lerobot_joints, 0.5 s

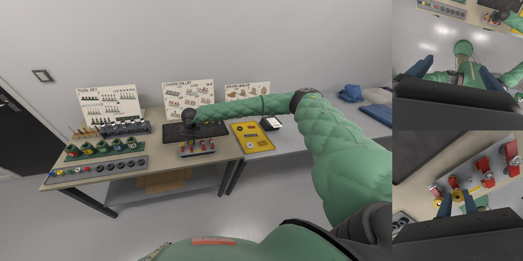R joints 79 37 -101 112 -105 77 -85, 666 -73 103, 0 0 -100, -30 -96 0, 28. L joints 161 53 -105 112 -34 113 -116, 419 263 870, 0 0 -100, 0 -100 0, 110. Torso joints 828. Base. Head -10 45. Camera 142 -12 739, 69 -12 -71, -17 -98 0
{"right_j1.pos": 79.3, "right_j2.pos": 36.9, "right_j3.pos": -101.1, "right_j4.pos": 111.6, "right_j5.pos": -105.3, "right_j6.pos": 77.3, "right_j7.pos": -85.4, "right_grip.pos": 25, "left_j1.pos": 161.1, "left_j2.pos": 53.5, "left_j3.pos": -105.4, "left_j4.pos": 111.6, "left_j5.pos": -34.4, "left_j6.pos": 112.8, "left_j7.pos": -115.7, "left_grip.pos": 100, "t1.pos": 828.2, "forward.pos": 0.0, "left.pos": 0.0, "turn_left.pos": 0.0, "pan.pos": -10.0, "tilt.pos": 44.9}

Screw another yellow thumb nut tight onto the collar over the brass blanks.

{"right_j1.pos": 77.5, "right_j2.pos": 37.2, "right_j3.pos": -99.6, "right_j4.pos": 111.3, "right_j5.pos": -106.1, "right_j6.pos": 77.7, "right_j7.pos": -70.2, "right_grip.pos": 0, "left_j1.pos": 161.1, "left_j2.pos": 53.5, "left_j3.pos": -105.4, "left_j4.pos": 111.5, "left_j5.pos": -34.5, "left_j6.pos": 112.8, "left_j7.pos": -115.7, "left_grip.pos": 100, "t1.pos": 828.2, "forward.pos": 0.0, "left.pos": 0.0, "turn_left.pos": 0.0, "pan.pos": -10.0, "tilt.pos": 44.9}
